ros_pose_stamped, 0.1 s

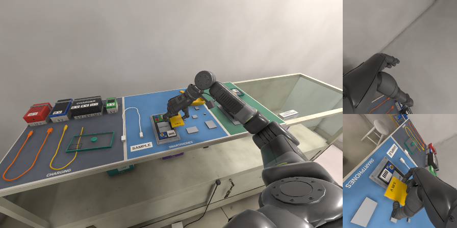R 465 -316 44, 18 -4 -98, 28 96 1, 34, tips 15 13 111, 15 80 111, 7 45 65, -10 41 58, -22 41 52. L 411 405 376, 80 -59 -1, -59 -80 -4, 96, tips 15 12 123, 21 -106 124, 4 -106 125, -13 -107 122, -28 -104 102. Base. Head -32 39. Camera 64 -45 470, 66 -41 -63, -52 -85 0
right_pose: {position: {x: 0.4650, y: -0.3158, z: 0.0437}, orientation: {x: 0.139, y: 0.986, z: -0.010, w: 0.091}}
right_gripper: {position: 0.0343}
right_thumb: {thumb_x: 0.0150, thumb_y: 0.0133, thumb_z: 0.1107}
right_index: {index_x: 0.0151, index_y: 0.0801, index_z: 0.1114}
right_middle: {middle_x: 0.0066, middle_y: 0.0449, middle_z: 0.0647}
right_ring: {ring_x: -0.0098, ring_y: 0.0412, ring_z: 0.0578}
right_little: {little_x: -0.0216, little_y: 0.0406, little_z: 0.0522}
left_pose: {position: {x: 0.4109, y: 0.4050, z: 0.3765}, orientation: {x: 0.668, y: -0.237, z: 0.674, w: 0.205}}
left_gripper: {position: 0.0960}
left_thumb: {thumb_x: 0.0150, thumb_y: 0.0120, thumb_z: 0.1231}
left_index: {index_x: 0.0211, index_y: -0.1057, index_z: 0.1242}
left_middle: {middle_x: 0.0040, middle_y: -0.1062, middle_z: 0.1253}
left_ring: {ring_x: -0.0126, ring_y: -0.1069, ring_z: 0.1215}
left_little: {little_x: -0.0282, little_y: -0.1044, little_z: 0.1022}
base: {forward: 0.0000, left: 0.0000, turn_left: 0.000}
head: {pan: -0.551, tilt: 0.675}

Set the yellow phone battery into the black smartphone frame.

right_pose: {position: {x: 0.4846, y: -0.2771, z: 0.0403}, orientation: {x: 0.140, y: 0.989, z: -0.002, w: 0.038}}
right_gripper: {position: 0.0188}
right_thumb: {thumb_x: 0.0153, thumb_y: 0.0179, thumb_z: 0.1102}
right_index: {index_x: 0.0161, index_y: 0.0754, index_z: 0.1103}
right_middle: {middle_x: 0.0066, middle_y: 0.0449, middle_z: 0.0646}
right_ring: {ring_x: -0.0099, ring_y: 0.0410, ring_z: 0.0583}
right_little: {little_x: -0.0211, little_y: 0.0402, little_z: 0.0527}
left_pose: {position: {x: 0.4117, y: 0.4055, z: 0.3761}, orientation: {x: 0.668, y: -0.238, z: 0.674, w: 0.205}}
base: {forward: 0.0000, left: -0.0003, turn_left: 0.000}
head: {pan: -0.550, tilt: 0.675}
